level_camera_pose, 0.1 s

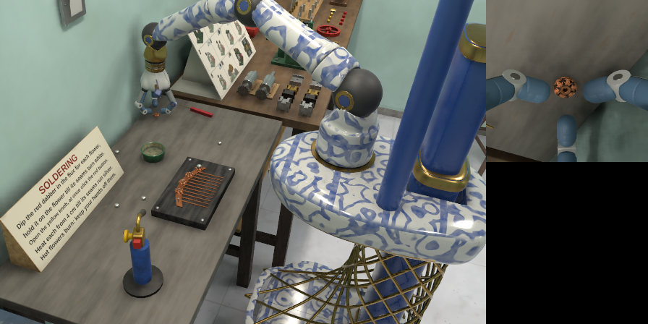R -226 803 1282, -4 100 1, -96 -4 29, 32, tips 0 -24 132, 21 11 132, -20 12 132. Base. Camera 821, 4 61 79, 100 -6 0
R444701570496600501404496529032t500500500i500500500m500500500 B500500500

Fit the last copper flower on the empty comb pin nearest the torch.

R444704570496600501404496529032
